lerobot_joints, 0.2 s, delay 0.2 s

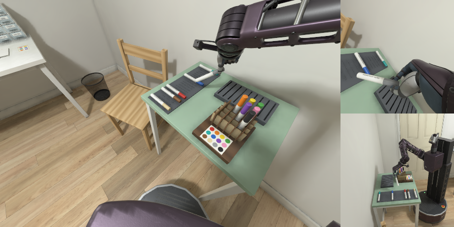R joints 132 19 -124 102 78 -66 94, 559 -44 158, 15 -7 -99, 97 -18 16, 4, tips 12 28 104, 14 51 105, 5 38 53, -8 36 48, -18 35 43. Torso joints 496. Base. Camera 123 20 410, 59 17 -79, 28 -96 0
{"j1.pos": 132.0, "j2.pos": 18.5, "j3.pos": -123.9, "j4.pos": 101.6, "j5.pos": 77.7, "j6.pos": -66.4, "j7.pos": 93.7, "grip.pos": 5, "thumb_x.pos": 12.4, "thumb_y.pos": 27.7, "thumb_z.pos": 104.1, "index_x.pos": 13.8, "index_y.pos": 50.8, "index_z.pos": 105.1, "middle_x.pos": 5.5, "middle_y.pos": 37.7, "middle_z.pos": 53.2, "ring_x.pos": -8.1, "ring_y.pos": 35.6, "ring_z.pos": 47.6, "little_x.pos": -18.1, "little_y.pos": 35.2, "little_z.pos": 43.3, "t1.pos": 496.2, "forward.pos": 0.0, "left.pos": 0.0, "turn_left.pos": 0.0}

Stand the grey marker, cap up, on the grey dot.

{"j1.pos": 149.7, "j2.pos": 10.7, "j3.pos": -125.6, "j4.pos": 116.3, "j5.pos": 89.4, "j6.pos": -76.5, "j7.pos": 78.1, "grip.pos": 0, "thumb_x.pos": 14.3, "thumb_y.pos": 40.9, "thumb_z.pos": 100.0, "index_x.pos": 15.5, "index_y.pos": 37.5, "index_z.pos": 100.3, "middle_x.pos": 5.5, "middle_y.pos": 37.6, "middle_z.pos": 53.1, "ring_x.pos": -8.1, "ring_y.pos": 35.2, "ring_z.pos": 47.6, "little_x.pos": -18.0, "little_y.pos": 35.1, "little_z.pos": 42.9, "t1.pos": 495.3, "forward.pos": 0.1, "left.pos": 0.2, "turn_left.pos": 0.0}
